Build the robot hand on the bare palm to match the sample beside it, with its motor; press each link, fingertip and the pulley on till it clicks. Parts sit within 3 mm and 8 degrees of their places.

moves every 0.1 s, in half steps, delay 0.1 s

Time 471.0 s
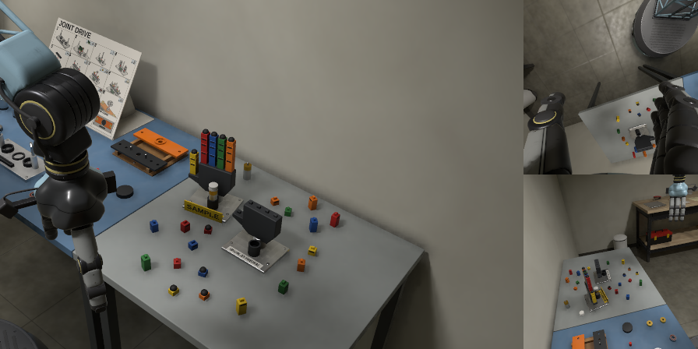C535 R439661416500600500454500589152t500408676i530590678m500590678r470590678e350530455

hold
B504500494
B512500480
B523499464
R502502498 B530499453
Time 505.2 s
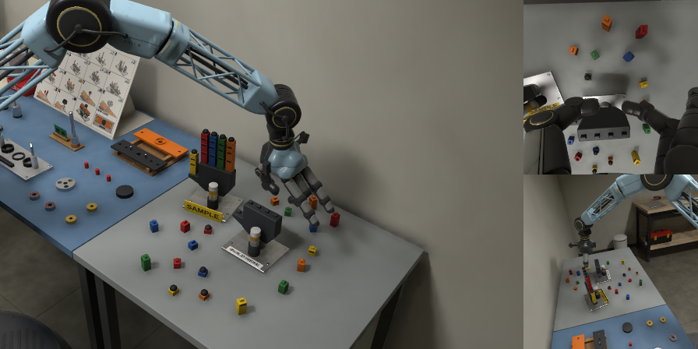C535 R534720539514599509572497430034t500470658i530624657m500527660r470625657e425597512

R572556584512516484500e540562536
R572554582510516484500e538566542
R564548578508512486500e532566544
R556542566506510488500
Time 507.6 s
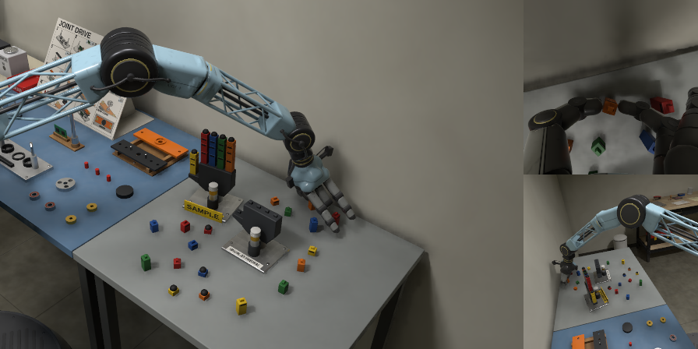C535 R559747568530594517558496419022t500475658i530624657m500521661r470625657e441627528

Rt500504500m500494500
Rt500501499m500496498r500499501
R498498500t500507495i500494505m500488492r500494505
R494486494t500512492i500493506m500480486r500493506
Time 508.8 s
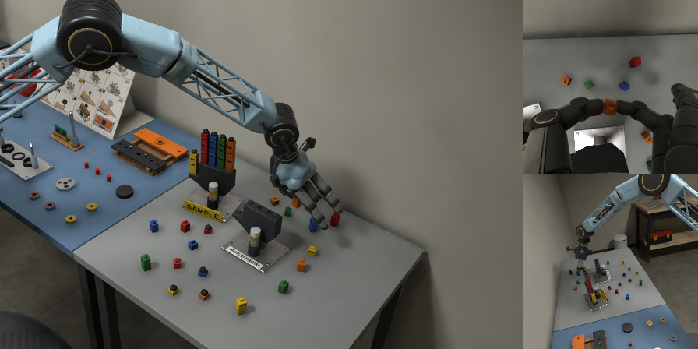C535 R542726543528594522573494431015t500478657i530605671m500516660r470605671e429602506

R440440408500480504500i500492504r500492504
R448448418502482504500e454458422
R456460432502484502500e464470436
R472482456500490502500i500497501r500497501e478486460
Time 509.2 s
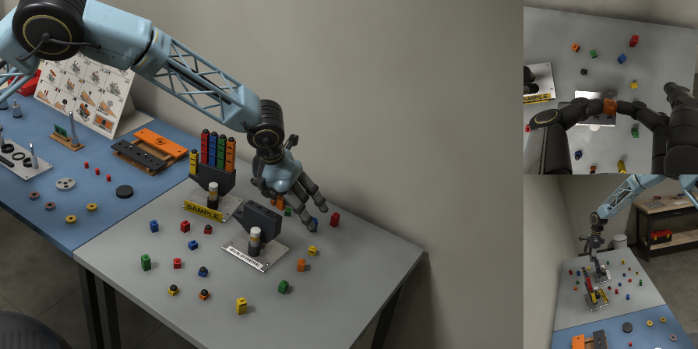C535 R530714525524594526582495442015t500478657i530597676m500516660r470597676e418590489

R484498478500494502500e492498480
R494506492
R500506496
R500502500500500502500
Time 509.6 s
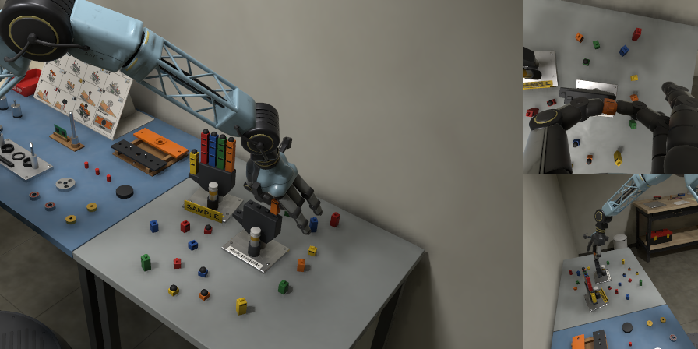C535 R527713520522594527584495446015t500478657i530594676m500516660r470594676e415588484

R500500500
hold
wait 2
R500502500
R502504500500496498500
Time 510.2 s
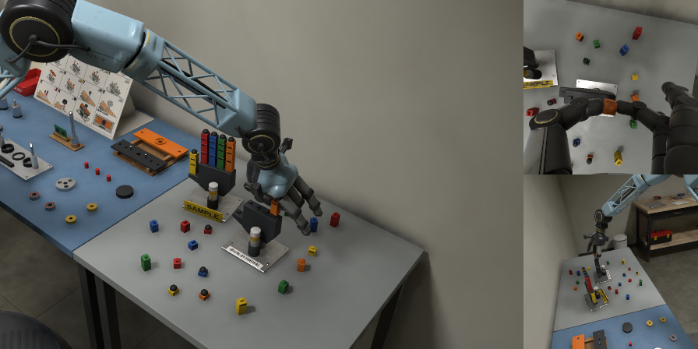C535 R527713520522594527584496446015t500478657i530594676m500516660r470594676e415588484

R502506500
R502508498
R500510498
R500510500
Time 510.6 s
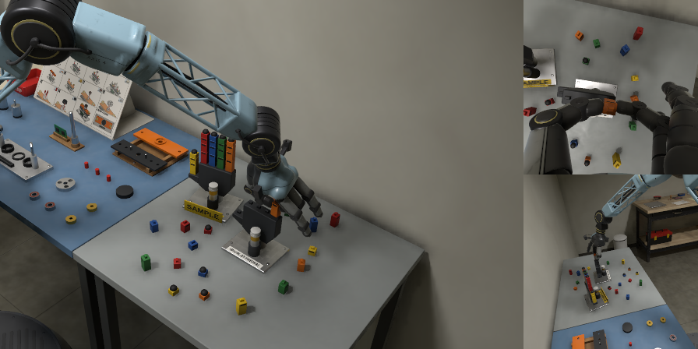C535 R528715520522594527585495447015t500478657i530594676m500516660r470594676e416589483

R500510500
R500512500
R500514500
R500518500
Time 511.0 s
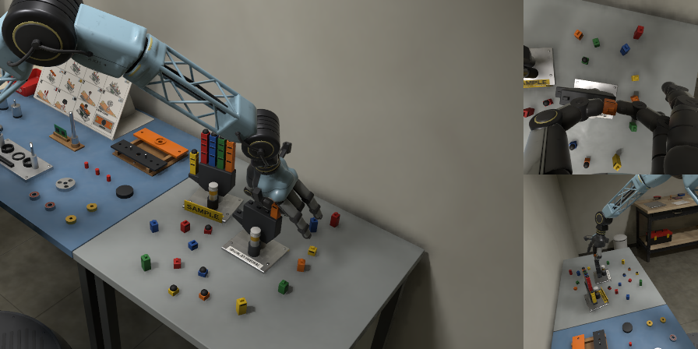C535 R528716520522594527585495447015t500478657i530594676m500516660r470594676e417590483

R500522500
R500526500
R500500500
R500500500
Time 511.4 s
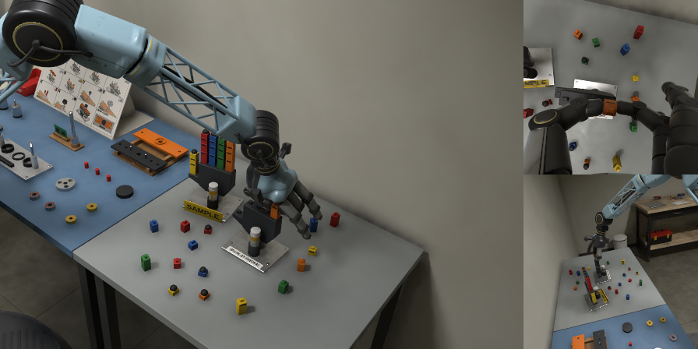C535 R528717520523594527585495447015t500478656i530594676m500516659r470594676e417590483

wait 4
R500498500
R500494500
hold
hold
R500494500t500511495m500482490
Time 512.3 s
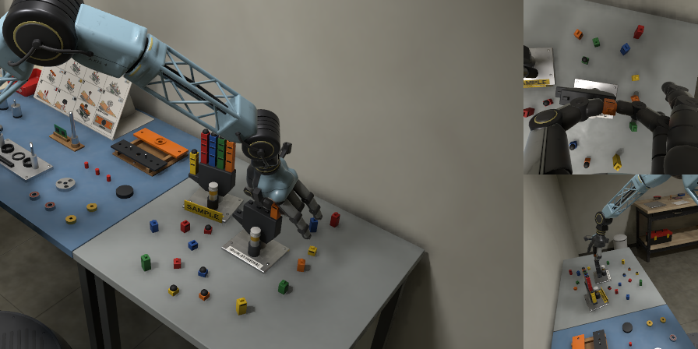C535 R528716520522594527585495447014t500478657i530594676m500516660r470594676e417590483

Rt500504498m500493497
R500494500t500499500m500501500
hold
Rt500499499
Rm500500499
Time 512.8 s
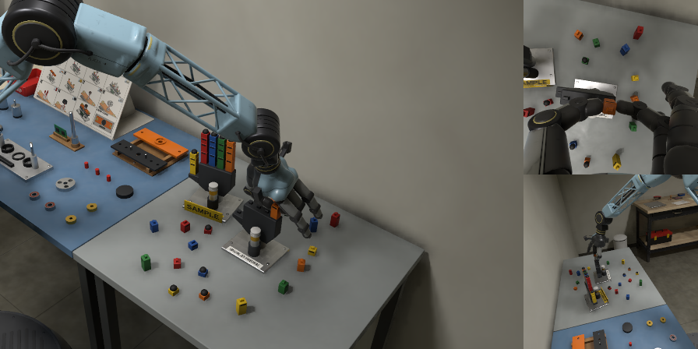C535 R528716520522594527585495447018t500476658i530594676m500518661r470594676e416589483

Rt500497499m500502499
Rt500494500i500510495m500507499r500510495
Ri500520489m500508500r500519489
Rt500498501i500520489m500505500r500520489
Rt500501501i500519488r500519487
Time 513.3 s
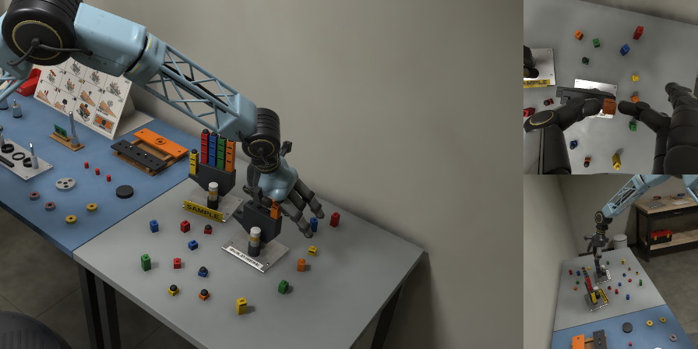C535 R528715520522594527585495447028t500472657i530603672m500523660r470602672e416589483

R494494496498496500500i500512491r500512491
R486488488498492500500i500508493r500509493
R466492468496484502500
R442506446492472504500i500504496
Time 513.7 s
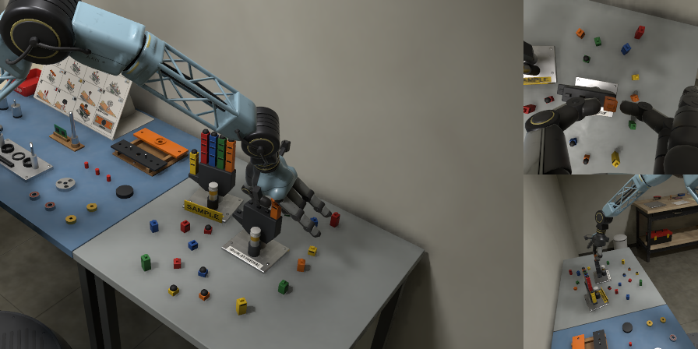C535 R526714519521594527586495450029t500473658i530621661m500525660r470621660e415588482

R420520434490462506500i500505496r500501499
R410526430488456506500
R404530434486454504500
R398532444486454504500i500501499
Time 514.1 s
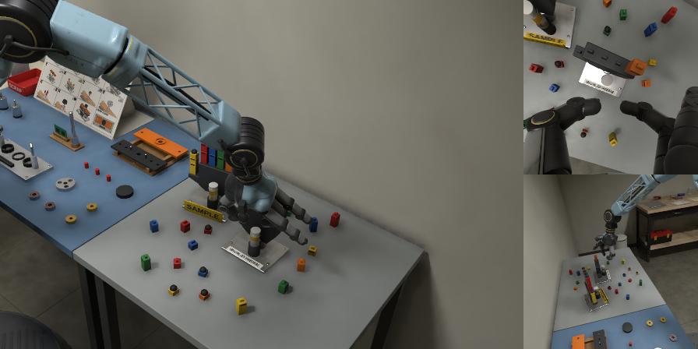C535 R511717506513596524596494474029t500473658i530624658m500525660r470624657e409585474

R392532456486454504500e464478476
R390532470486452502500e462476484
R386534486484452502500e462472500
R382534502484454500500
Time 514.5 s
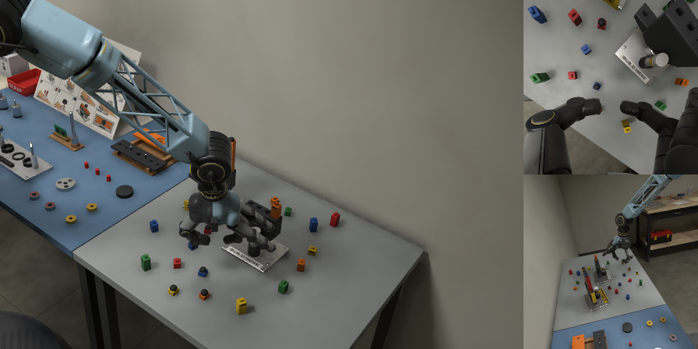C535 R488724496505598517599494509029t500473658i530625657m500525660r470625657e401579469

R382532514486454498500
R382532522486456498500
R392532526488460498500
R406532526490464496500
